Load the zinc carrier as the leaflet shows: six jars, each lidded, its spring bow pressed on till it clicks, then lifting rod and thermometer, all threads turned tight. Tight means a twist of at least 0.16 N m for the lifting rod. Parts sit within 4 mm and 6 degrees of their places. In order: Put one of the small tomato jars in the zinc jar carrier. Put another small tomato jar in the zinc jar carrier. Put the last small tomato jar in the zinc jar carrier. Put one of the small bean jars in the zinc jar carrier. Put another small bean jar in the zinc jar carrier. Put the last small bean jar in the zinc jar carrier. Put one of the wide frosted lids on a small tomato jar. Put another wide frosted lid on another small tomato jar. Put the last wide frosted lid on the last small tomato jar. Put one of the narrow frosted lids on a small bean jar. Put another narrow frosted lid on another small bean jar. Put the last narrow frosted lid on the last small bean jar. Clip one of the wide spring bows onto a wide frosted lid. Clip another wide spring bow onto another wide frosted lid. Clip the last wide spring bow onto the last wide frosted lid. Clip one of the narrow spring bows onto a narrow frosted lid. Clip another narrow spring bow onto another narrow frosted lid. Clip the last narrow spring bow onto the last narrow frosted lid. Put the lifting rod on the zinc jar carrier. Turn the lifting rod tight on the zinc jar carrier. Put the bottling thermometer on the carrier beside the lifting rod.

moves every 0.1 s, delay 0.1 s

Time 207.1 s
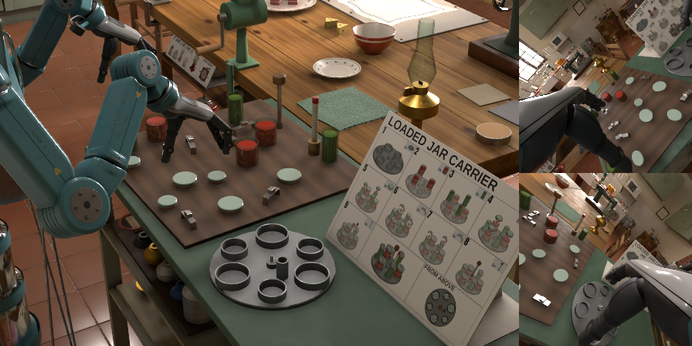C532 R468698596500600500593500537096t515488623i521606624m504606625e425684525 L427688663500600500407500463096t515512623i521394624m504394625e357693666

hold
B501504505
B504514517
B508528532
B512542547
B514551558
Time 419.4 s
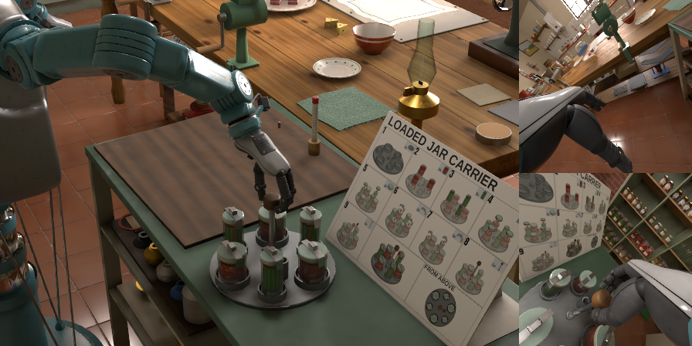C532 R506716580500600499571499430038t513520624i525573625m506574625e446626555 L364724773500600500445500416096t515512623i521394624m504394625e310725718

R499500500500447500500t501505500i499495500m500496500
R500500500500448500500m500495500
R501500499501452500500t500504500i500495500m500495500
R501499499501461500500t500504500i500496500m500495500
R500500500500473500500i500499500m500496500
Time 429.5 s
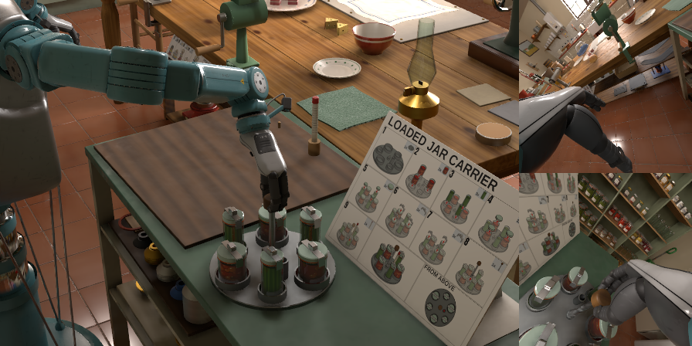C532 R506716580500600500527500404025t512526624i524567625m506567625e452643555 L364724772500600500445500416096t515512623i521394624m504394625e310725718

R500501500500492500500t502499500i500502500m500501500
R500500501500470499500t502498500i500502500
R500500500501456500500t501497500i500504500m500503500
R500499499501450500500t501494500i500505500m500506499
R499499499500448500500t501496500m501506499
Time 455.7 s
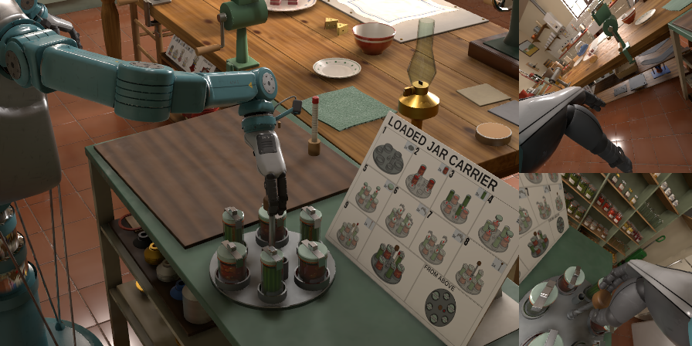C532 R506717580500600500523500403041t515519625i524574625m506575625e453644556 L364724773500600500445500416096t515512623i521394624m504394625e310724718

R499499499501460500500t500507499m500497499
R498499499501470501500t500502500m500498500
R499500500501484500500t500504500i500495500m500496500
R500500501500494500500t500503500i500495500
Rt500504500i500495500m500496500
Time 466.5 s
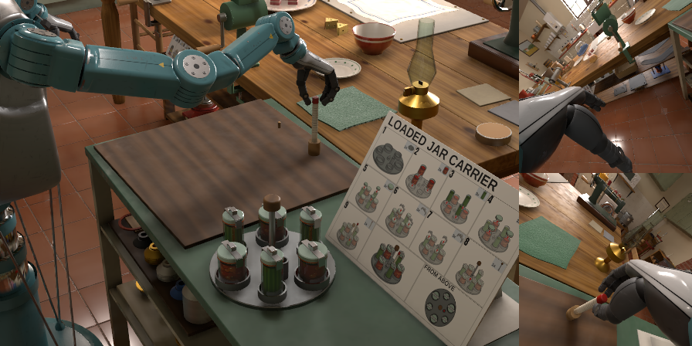C532 R532718693500600500597500523022t516529624i524566625m506566625e464675629 L364724773500600500445500416096t515512623i521394624m504394625e310724718

Rt500502500i500496500m500496500
Rt500503500i500495500m500495500
Rt500504500i500495500m500495500
Ri500495500m500495500
Rt500503500i500495500m500495500
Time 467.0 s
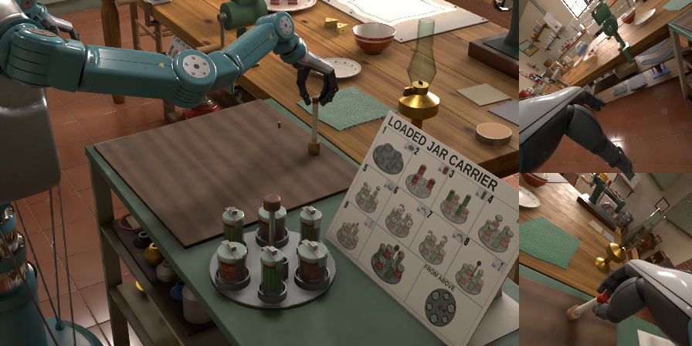C532 R532718693500600500597500523016t515531624i524562625m506561625e464675629 L364724773500600500445500416096t515512623i521394624m504394625e310724718

Rt500503500i500495500m500495500
Rt500503500i500495500m500495500
Rt500499500i500494500m501500500
Rt500503499i499498499m500498499
Rt501512497i498496498m500495497
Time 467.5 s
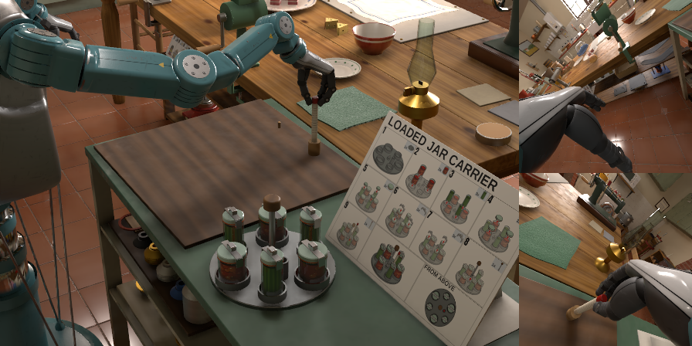C532 R532718693500600500597500523010t516532625i525556626m506557626e464675629 L364724773500600500445500416096t515512623i521394624m504394625e310724718

Rt501516496i498496498m499493497
R500498500t501514496i499495498
R500489500t501513496i499493498m499493497e503493497
R500477500
R500463499
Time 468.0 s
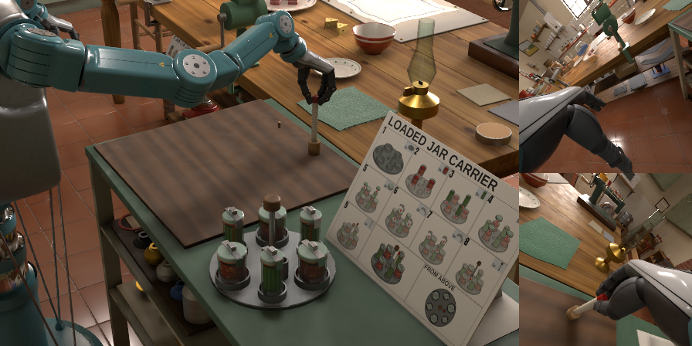C532 R532717693500600500597500523007t516534624i524556626m506556625e465674628 L364724773500600500445500416096t515512623i521394624m504394625e310724718

R500454497
R499457481500497500500
R498466463500495500500
R498479448500493500500t501514495i498493497m500493497
R497488443500492500500t501516495i498492497m500492497
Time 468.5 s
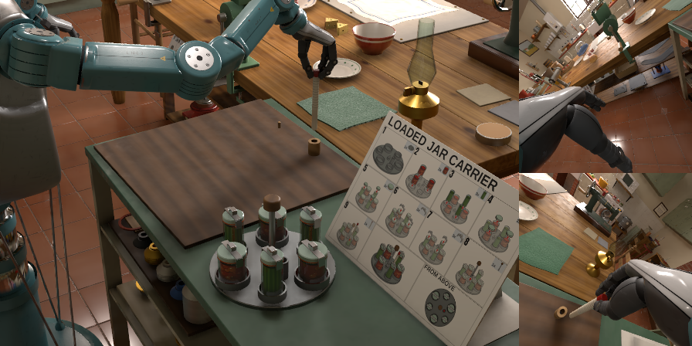C532 R532697685501600500596499526007t516534624i524556626m506556625e468668620 L364724773500600500445500416096t515512623i521394624m504394625e310724718

R496494441500492501500t501517494i498491496m500491496
R496496441500492501500t501518493e497496439
R497497441500491501500e492493440
R497497440500491501500
R497496441500492501500
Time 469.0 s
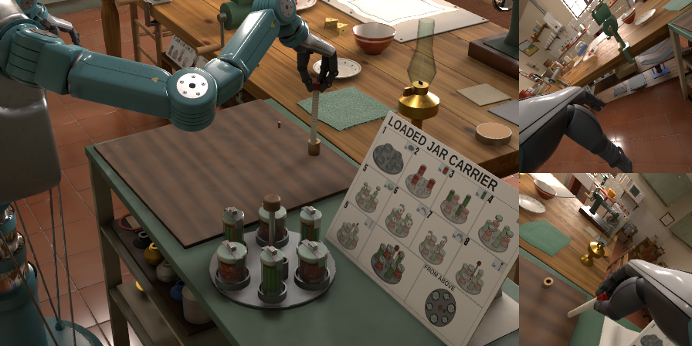C532 R530693656501600500592499540006t516535624i524556625m506556626e468668589 L364724773500600500445500416096t515512623i521394624m504394625e310724718

R497496441500492501500
R497497441500492501500
R496497441500492500500
R496496442500491500500t501516495i498492497
R497495442500491501500t501518494i497491497
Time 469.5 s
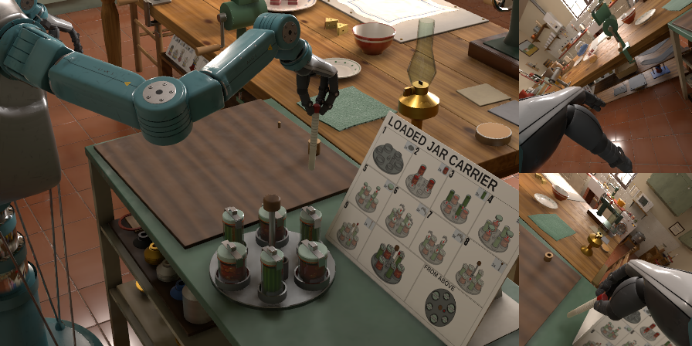C532 R528691625500600500585499553006t516535624i524556625m506556626e458659562 L364724773500600500445500416096t515512623i521394624m504394625e310724718

R497495442500492501500
R497495442500493500500e476471479
R495495442500492500500i498490496e477478483
R491496443500492500500e479485485
R484497445500492500500e475486484
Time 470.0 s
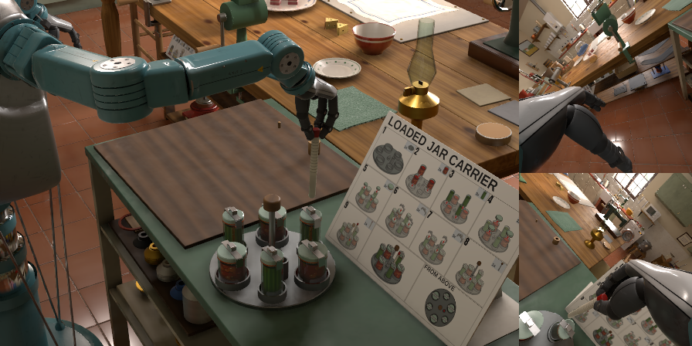C532 R526689595500600500576499565007t516535624i523556626m506556626e444642548 L364724773500600500445500416096t515512623i521394624m504394625e310724718

R476498449500491501500
R467507460500492501500t501516495i498492497
R464519474500493501500t501518493i498491496
R475532487t501515495i498492497m500492496
R490539495499498500500t501517494m500491496
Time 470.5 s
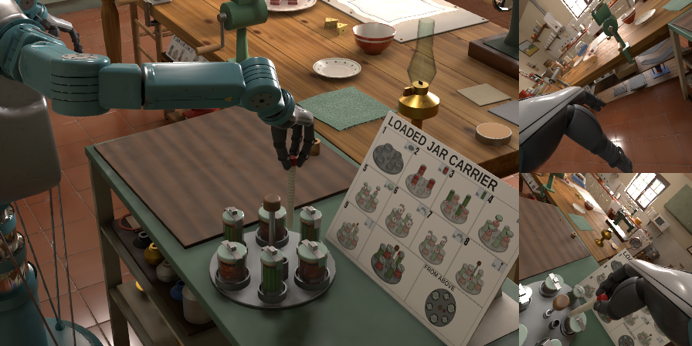C532 R513691572500600501566499575007t516534624i524556625m506556625e430636539 L364724773500600500445500416096t515512623i521394624m504394625e310724718

R498536499t501515495m499492496
R500526501
R500513501t501517494i498491496m499491495
hold
R500500500t500512496i499493498m500494497
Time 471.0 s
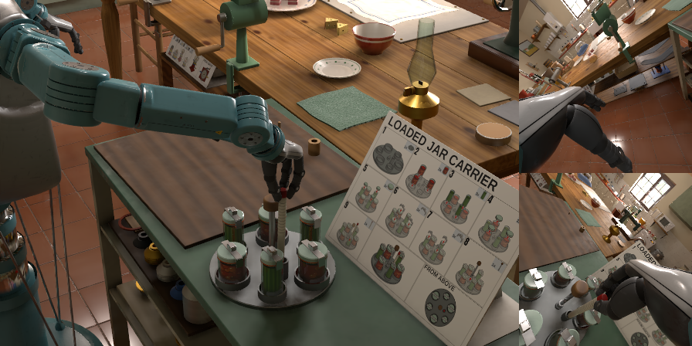C532 R510706571500600500565500576006t516534624i524556625m506556625e429639539 L364724773500600500445500416096t515512623i521394624m504394625e310724718

Ri499494498
hold
R501501500m500493497
R502502501
R502504501500500501500
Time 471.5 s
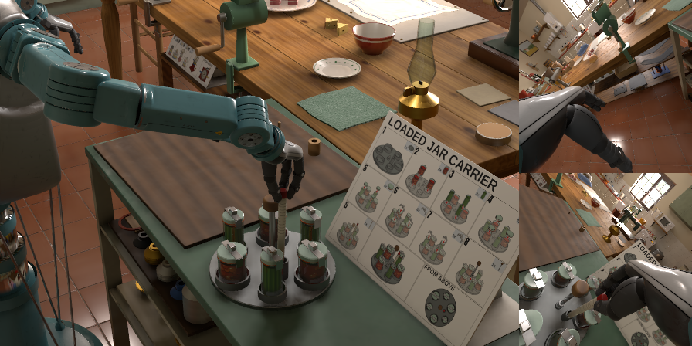C532 R510707571500600500565500576007t515534624i524556625m506556625e429639539 L364724773500600500445500416096t515512623i521394624m504394625e310724718

R501505501
R500506500
R500506500
R500506500
R500506500
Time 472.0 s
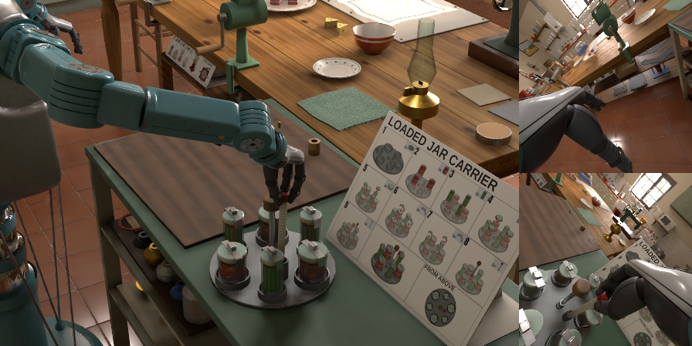C532 R511709571500600500565500576007t515534624i524556625m506556625e431641539 L364724773500600500445500416096t515512623i521394624m504394625e310724718

R500506500
R499506500
R499506500
R499506500
R499506499
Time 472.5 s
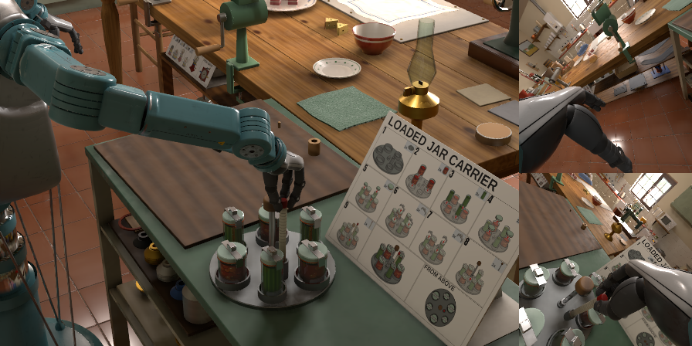C532 R511712571500600500565500576007t515534624i524556625m506556625e431641539 L364724773500600500445500416096t515512623i521394624m504394625e310724718

R499506499
R500506500
R500506500
R500506500
R499505500
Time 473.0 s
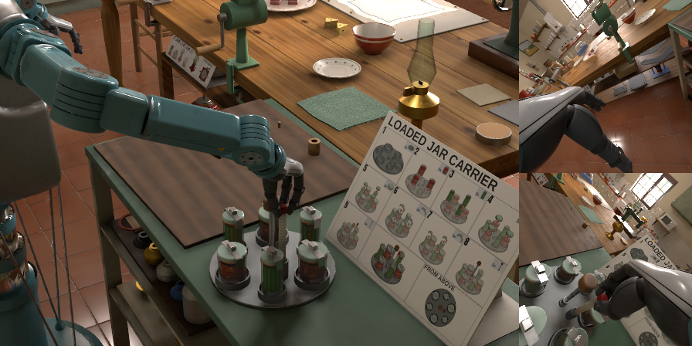C532 R511716571500600500565500576007t515534624i524556625m506556625e432643539 L364724773500600500445500416096t515512623i521394624m504394625e310724718

R500505500
R500506500
R500506500
R500505500
R500503500
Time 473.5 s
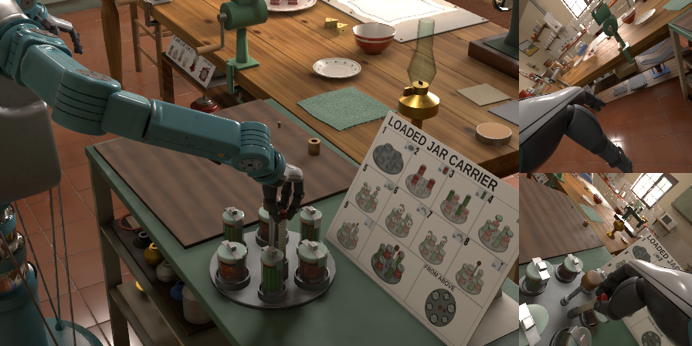C532 R510719571500600500565500576007t515534624i524556625m506556625e432643540 L364724773500600500445500416096t515512623i521394624m504394625e310724718

Rt501513496i498493498
Rt501515495i498492497m500492496
Rt501517494i498491497m500491496
R500500500t501518493i498491496
hold
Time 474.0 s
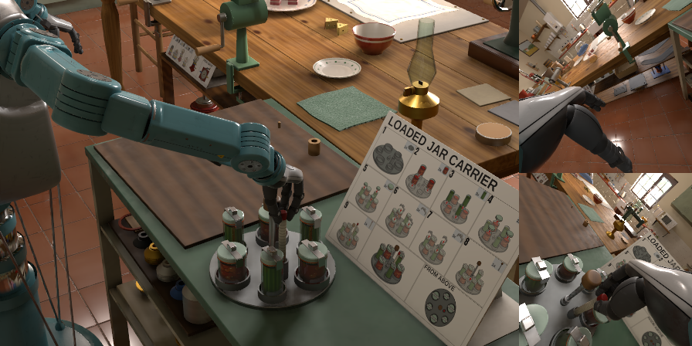C532 R511719571500600500565500576006t515534624i524555625m507556625e433644540 L364724773500600500445500416096t515512623i521394624m504394625e310724718

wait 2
Rt501517494
Rt501508498i499496499m499496498
Rt500499500i500501500m500501500
hold
Rt500499500i500502500m501502500
Rt500498500i500502500m500502500
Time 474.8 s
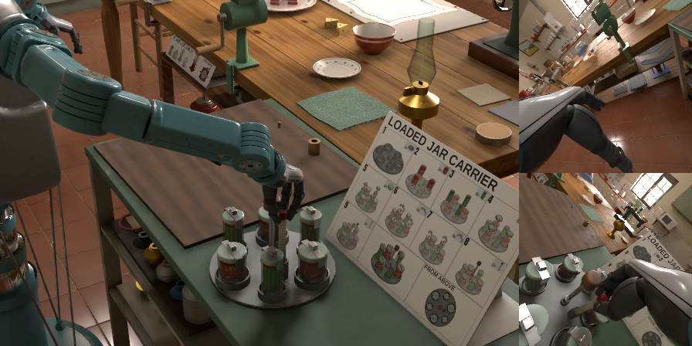C532 R511719571500600500565500576010t516533624i525557625m506557625e433643540 L364724773500600500445500416096t515512623i521394624m504394625e310724718

Rt500497500i500503500m500503500
Rt500495500i499507500m500507500
Rt500497500i499506500m500505500
Rt500499500i499504500
Rt500501500
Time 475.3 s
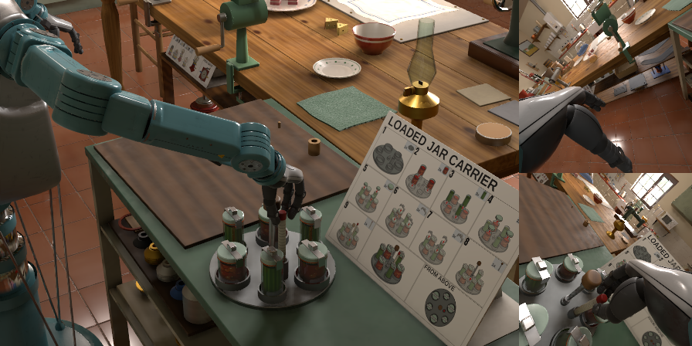C532 R511719571500600500565500576021t515528624i524563625m507564625e433643540 L364724773500600500445500416096t515512623i521394624m504394625e310724718

R500495500t500499500i500502500m500502500
R500486500
R499473500
R499463500
R497459507500498500500t500494500i500506500m500506500
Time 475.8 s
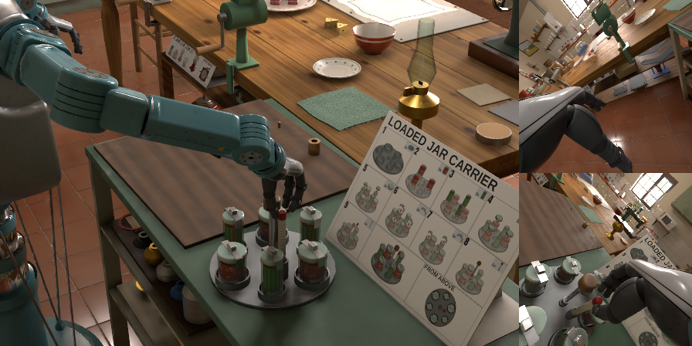C532 R510711571500600500565500576024t515527624i524566625m507566626e430640539 L364724773500600500445500416096t515512623i521394624m504394625e310724718

R492462520500495500500t500489500i500511500m500511500
R486471534500492500500t500484500i500516500m500516500
R482482543500490500500t500482500i500517500m500517500
R480491547501488500500t500482500i500518500m500518500
R480495549501488500500t500483500i500516500m500516500
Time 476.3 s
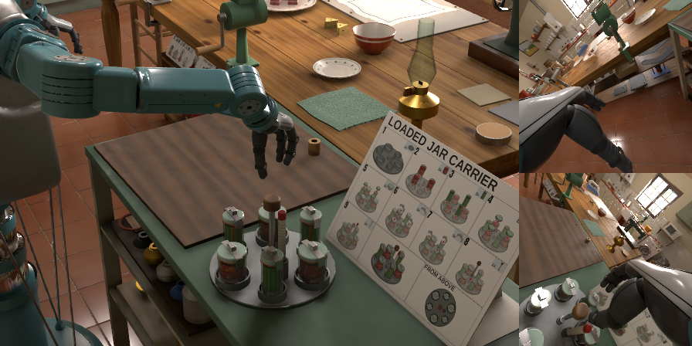C532 R505696583500600499557500582055t515512624i524582626m507582626e428636539 L364724773500600500445500416096t515512623i521394624m504394625e310724718

R480497550501488501500t500489500
R479498550500488501500
R479498549500488500500
R479498549501488500500
R481498546501488500500
